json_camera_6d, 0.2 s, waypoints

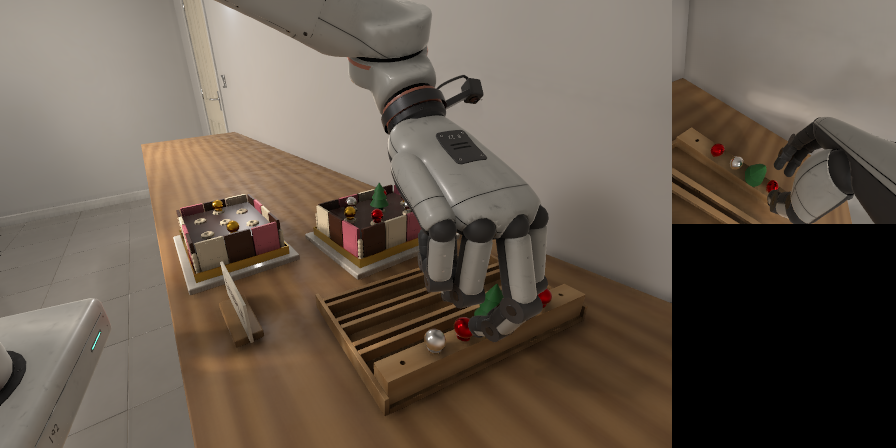R 144 82 354, 6 91 41, 40 35 -85, 33, tips 22 40 177, 34 94 178, 9 94 178, -14 57 94, -30 55 85. Camera 1121, -6 -91 -41
{"arm": {"position": [0.144, 0.082, 0.354], "rotation": [0.916, -0.214, 0.340, 0.397, 0.349, -0.849], "gripper": 0.033, "thumb": [0.022, 0.040, 0.177], "index": [0.034, 0.094, 0.178], "middle": [0.009, 0.094, 0.178], "ring": [-0.014, 0.057, 0.094], "little": [-0.030, 0.055, 0.085]}}

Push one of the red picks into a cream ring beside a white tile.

{"arm": {"position": [0.146, 0.107, 0.364], "rotation": [0.916, -0.214, 0.340, 0.397, 0.349, -0.849], "gripper": 0.018, "thumb": [0.022, 0.047, 0.177], "index": [0.034, 0.084, 0.178], "middle": [0.009, 0.085, 0.178], "ring": [-0.014, 0.057, 0.094], "little": [-0.030, 0.055, 0.085]}}
